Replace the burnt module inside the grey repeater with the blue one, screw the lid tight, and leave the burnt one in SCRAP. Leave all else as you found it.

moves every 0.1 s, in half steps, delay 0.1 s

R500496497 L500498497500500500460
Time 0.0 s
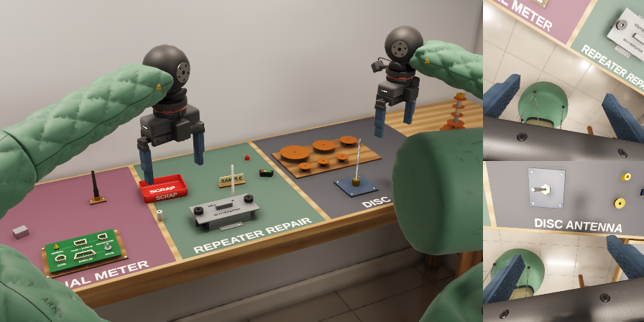C528 R594645566500600500576500565110e696625499 L464633492500600500576500565110e404594381

L503502506500506500460
L504510521500514500460
L509522541500524500460
L515534561500534500460
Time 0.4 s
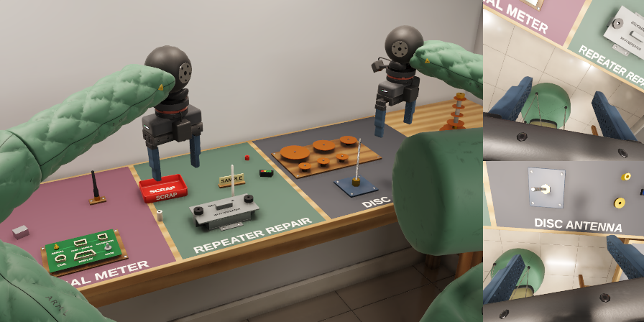C528 R594645566500600500576500565110e696625499 L465635496500600500581500559069e405595384

L517542572500542500474
L517544578503546500500
L517542578503546500500
L517542578501546501500
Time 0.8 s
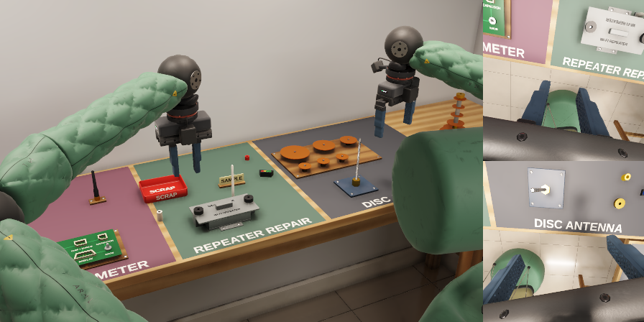C528 R594645566500600500576500565110e696625499 L468645512500600500595500531036e412602397

L517542575501544501500
L517540572503542500500
L513532560503536500500
L509520541501526501500
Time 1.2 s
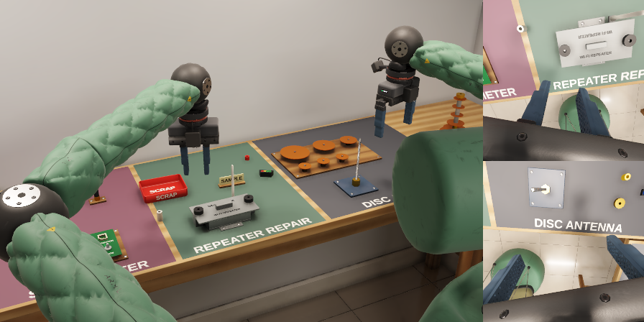C528 R594645566500600500576500565110e696625499 L472655529500600500600500499036e422609410

L504510521501514501500
hold
hold
hold
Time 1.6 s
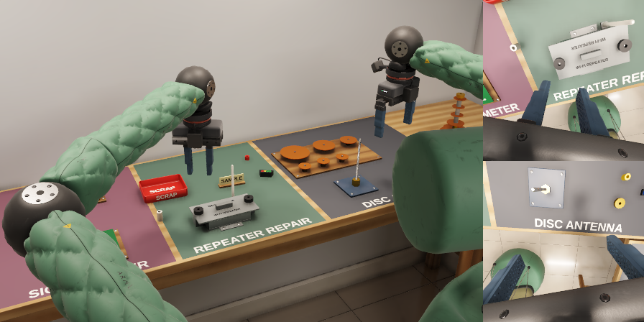C528 R594645566500600500576500565110e696625499 L473657533500600500599500490036e426611415

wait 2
L500496497
L499494496
hold
L500494494
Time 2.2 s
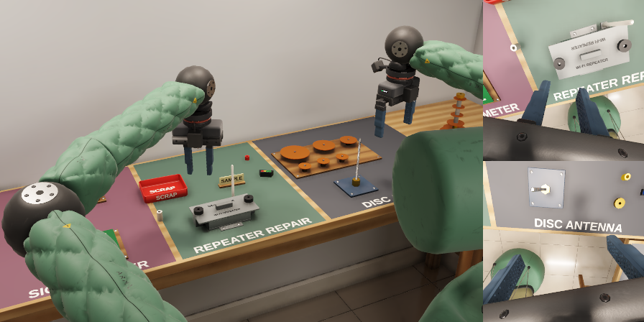C528 R594645566500600500576500565110e696625499 L473657533500600500599500490036e426611415

hold
L500496497
L499500499
L499514499500504500500
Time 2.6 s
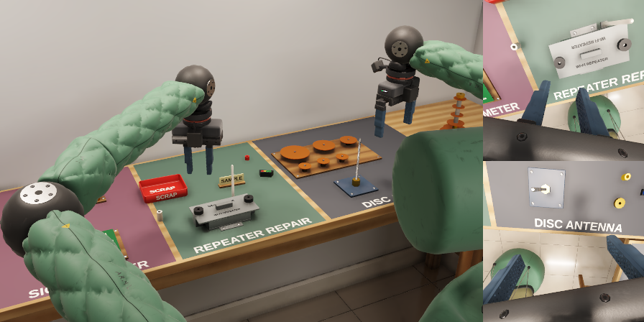C528 R594645566500600500576500565110e696625499 L473656533500600500599500490036e426610415

L496532499500506500500e510522513
L494556500499510499500e507534510
L491572503500514500500
L491578503500514500500
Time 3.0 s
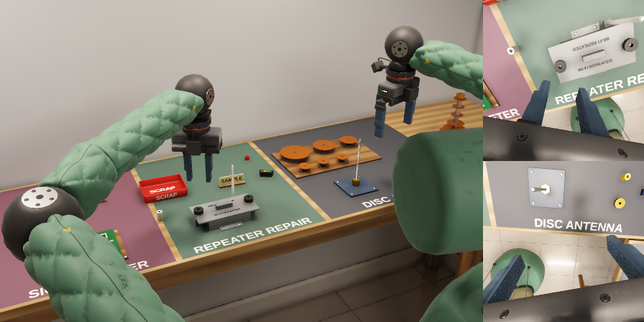C528 R594645566500600500576500565110e696625499 L472664533500600500599500485036e426614415

L493570501500512500500
L496560499501508499500
L497546497
L497530497
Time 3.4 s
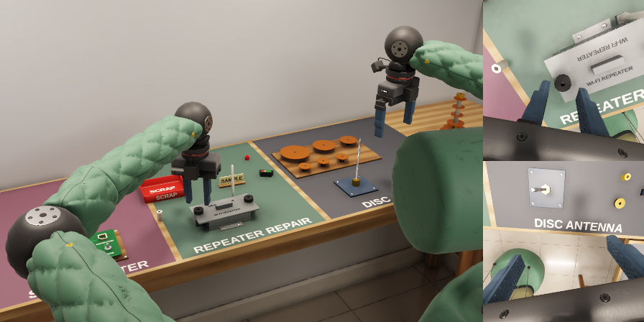C528 R594645566500600500576500565110e696625499 L470680534500600500597500477036e425622415

L500520497
L500508497
hold
hold
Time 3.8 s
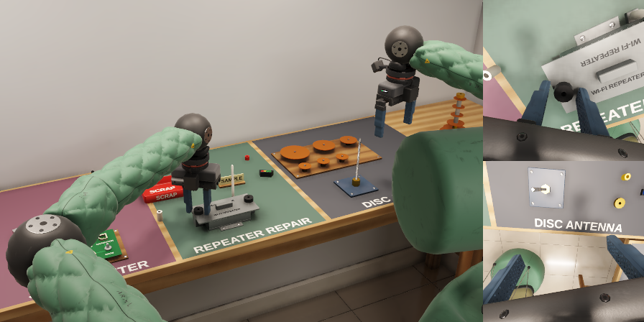C528 R594645566500600500576500565110e696625499 L470686534500600500597500476036e424625415

L500496497500500500464
hold
hold
hold
hold
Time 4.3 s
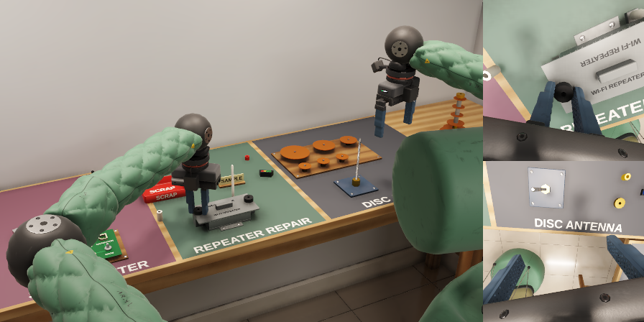C528 R594645566500600500576500565110e696625499 L470686534500600500597500476023e424625415

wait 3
L500496497500454500500
L500496497500408500500
L500496497500390500500
L500496497500388500500
